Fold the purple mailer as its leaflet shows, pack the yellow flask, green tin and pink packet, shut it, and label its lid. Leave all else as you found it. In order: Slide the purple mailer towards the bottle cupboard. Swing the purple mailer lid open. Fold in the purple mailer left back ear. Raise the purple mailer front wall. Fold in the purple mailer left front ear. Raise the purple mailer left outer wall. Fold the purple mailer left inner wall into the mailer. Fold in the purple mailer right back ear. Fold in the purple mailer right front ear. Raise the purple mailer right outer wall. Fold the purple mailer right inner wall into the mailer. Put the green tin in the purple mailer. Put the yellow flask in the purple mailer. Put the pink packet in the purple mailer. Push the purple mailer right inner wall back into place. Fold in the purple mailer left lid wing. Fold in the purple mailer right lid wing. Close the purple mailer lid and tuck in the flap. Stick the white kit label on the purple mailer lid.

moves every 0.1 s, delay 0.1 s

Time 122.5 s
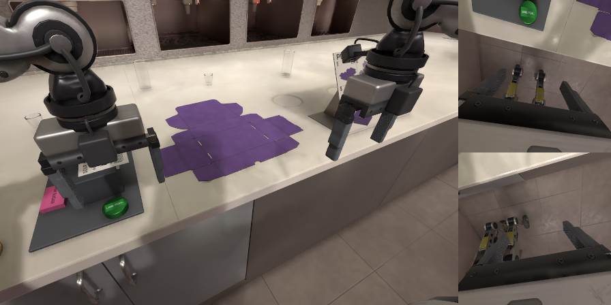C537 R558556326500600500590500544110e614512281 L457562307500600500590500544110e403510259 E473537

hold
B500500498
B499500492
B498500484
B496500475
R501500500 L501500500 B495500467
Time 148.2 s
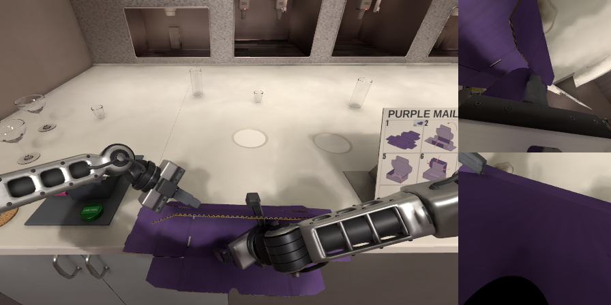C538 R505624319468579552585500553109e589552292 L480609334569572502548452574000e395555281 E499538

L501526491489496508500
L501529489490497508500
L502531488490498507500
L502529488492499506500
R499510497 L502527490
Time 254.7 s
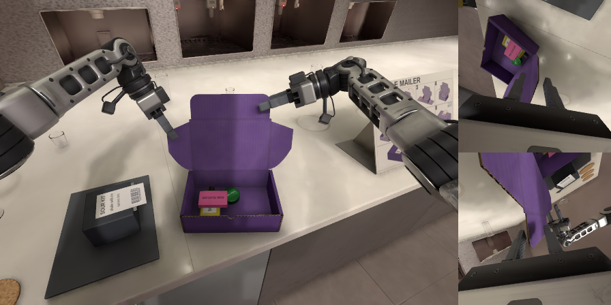C538 R521562378409541511479479405037e574545300 L463579368540592497460520589038e423536300 E499538

L500500500
R500500500500500500463 L500500500500500500463
hold
hold
hold
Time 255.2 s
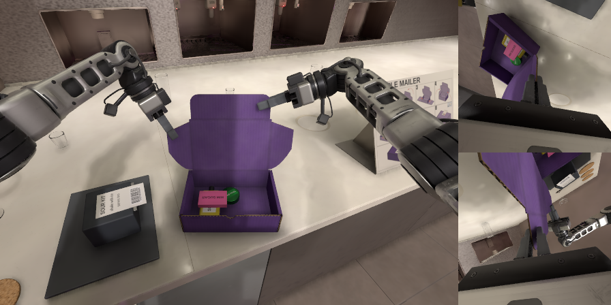C538 R520562378409540510480479404008e573544300 L463580368540592498459520589003e423537300 E499538

hold
R501501502504501498500 L499501499500502501500
R501500499508500498500 L499501497
R501500498511499497500
R501500498511499496500 L499501498500502502500
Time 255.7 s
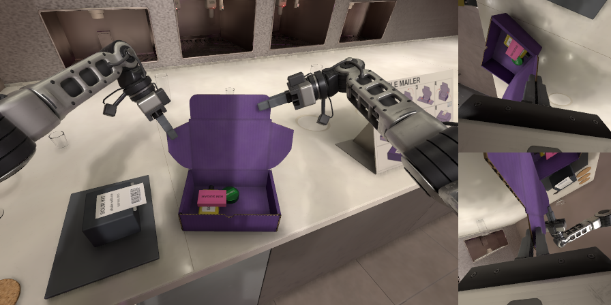C538 R520561376409539509484485402006e574546300 L463579368541591497460521589002e423537300 E499538

R501500498511498496500 L500500497499503502500
R502500498510497497500 L500500495499504502500
R501500497510496497500
R501500497511496497500
R501500497512497498500 L500500496
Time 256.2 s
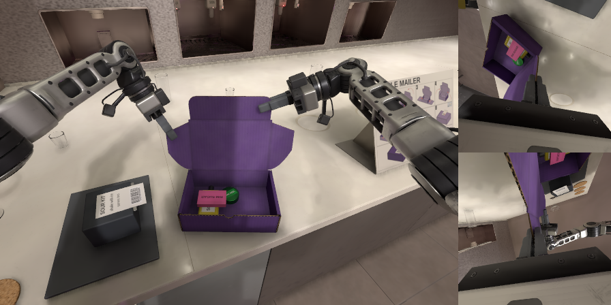C538 R520561373408539506494502400003e577548298 L463579367542591496462521590002e423537300 E499538

R502500497512498498500 L500500494500502502500
R501499496512498498500 L500500495500502502500
R501500495512498498500
R501500495513499499500 L500500497501501503500
R501500494513499499500 L500501495503501503500
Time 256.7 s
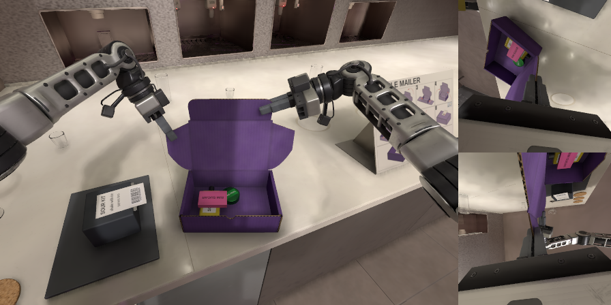C538 R520560370408539509499521402002e581552296 L463579366541591497463520591002e420538299 E499538

R500500494514500499500
R500500495514500499500
R501501495513500499500 L500500498501500502500
R501500494513500499500 L500500496503500502500
R500501494513501499500 L499500496
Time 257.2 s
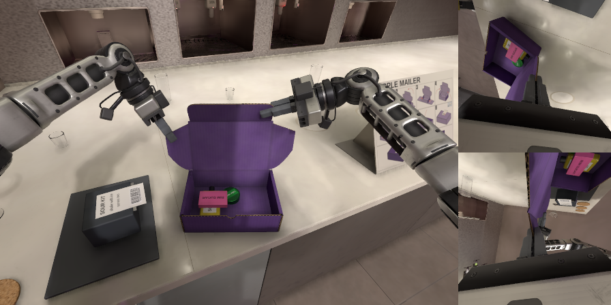C538 R520561367408536517500542409002e588558290 L463579364541591501463515592002e416539297 E499538

R501501495513501499500
R501502495513501499500 L500500498501501501500
R501502495513501499500 L499500496502501501500
R500501495513501499500 L499500496502500501500
R501502495513501499500
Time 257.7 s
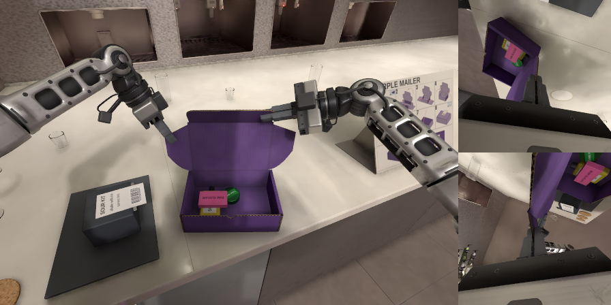C538 R520561363408531524500562421002e593563285 L463579363541591505464511592002e412540295 E499538

R501503496513501499500 L500500498501500502500
R501502496513501500500 L499500497503500502500
R500502495513501499500 L499500497
R501502496513501499500 L499500498501501501500
R501503496513501500500 L500500498501501501500
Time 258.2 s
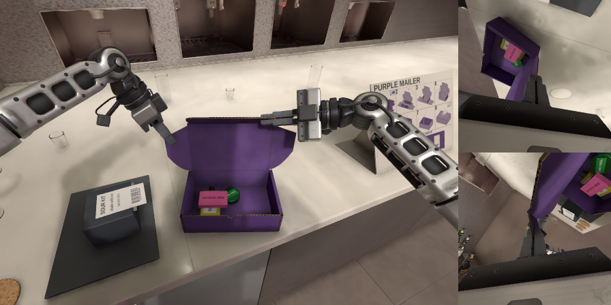C538 R520563360408525530500578437002e595569279 L463579362540591509463508593002e409541294 E499538

R501503496513501500500 L499501496503500501500
R501502496513501500500
R501502496513502500500
R501503497513502500500 L500500498501500501500
R501503497513501500500 L500500496503500501500
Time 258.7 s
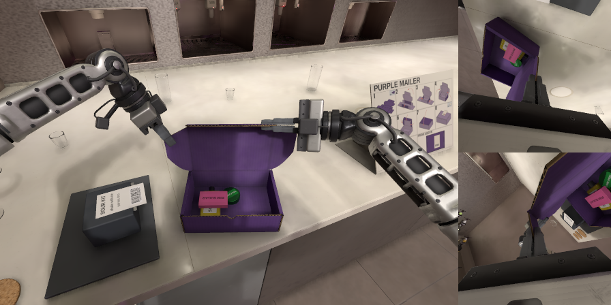C538 R520564358408517536500590456002e596574274 L463579361540591511464505593002e407542292 E499538

R500503497513501500500
R500503497513502500500 L499500498501501501500
R501504497513502500500 L500501498502501501500
R501504497513502500500 L499501497503500501500
R500503497513502500500 L499500497502500501500
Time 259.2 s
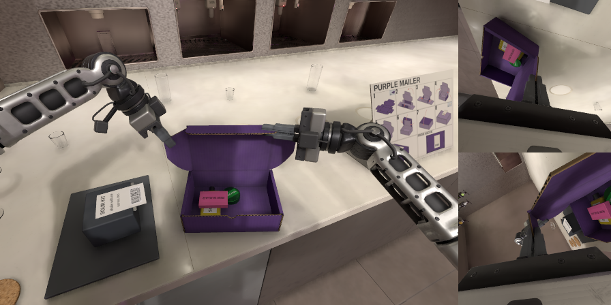C538 R520566355408509538500597478002e595579269 L463580359540590516464500593002e404542291 E499538

R501503498512502500500 L499500498501500501500
R501503498512502500500 L499501498502500501500
R501503498513502500500 L499501497503500501500
R500503498513502501500 L499500497
R500503499511502501524
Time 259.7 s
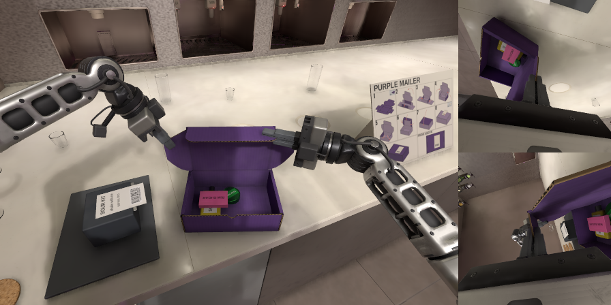C538 R520568353408500539500600500002e592585266 L463580358540589520463495593002e401543289 E499538

R501500500501502500500
R501499498490501500508
R511496494487500500500
R521496490488500500500
R527496489489500500500
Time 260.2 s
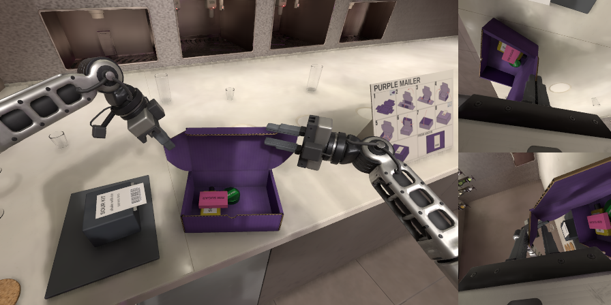C538 R525566351408504540500600491028e597583263 L463580358540589520464495593002e401543288 E499538

R527496490489501499503 L500500500
R522498493487502497500
R517500497486504494500
R514502499485505492500
R514502500485505492500
